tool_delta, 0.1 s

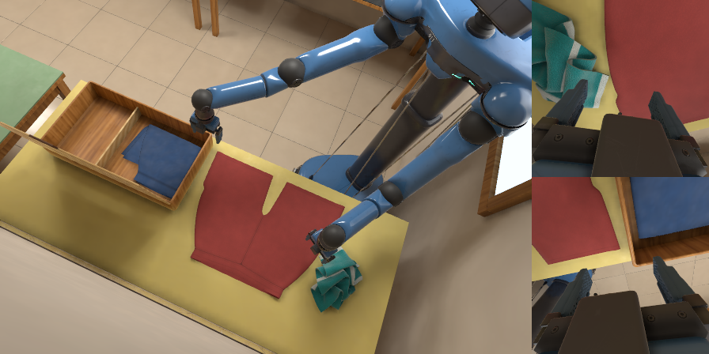R -125 1169 665, 0 100 0, -90 0 44, 94. L 315 1270 239, 0 100 0, -55 0 84, 94. Base. Camera 1403, 8 92 39, 100 -9 0

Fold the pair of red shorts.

R501503503500500500500 L503502501500500500500 B500500500
